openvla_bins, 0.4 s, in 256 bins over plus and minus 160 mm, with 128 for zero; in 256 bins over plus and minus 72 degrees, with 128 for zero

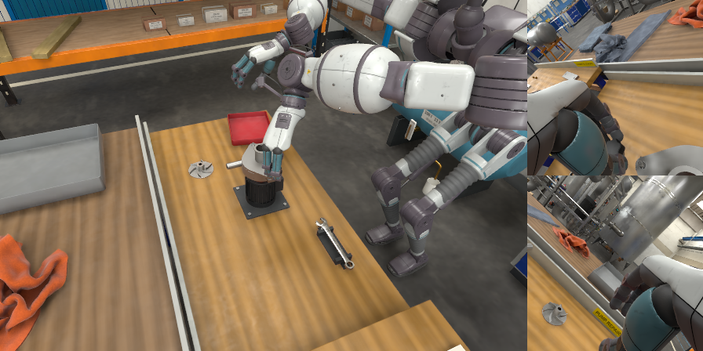R -56 -320 1177, -46 71 53, -74 3 -67, 46, tips 21 25 153, 30 91 154, 5 91 155. L 31 -21 914, -1 74 68, 29 -64 71, 20, tips 21 -37 153, 30 -76 155, 6 -78 154. Base. Camera 1528, 2 -73 -68

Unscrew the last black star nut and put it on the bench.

128 128 128 128 128 128 100 128 128 128 128 128 128 128 128 128 137 184 153 127 167 164 10 128 128 128 128 128 128 128 128 128 128 128 128
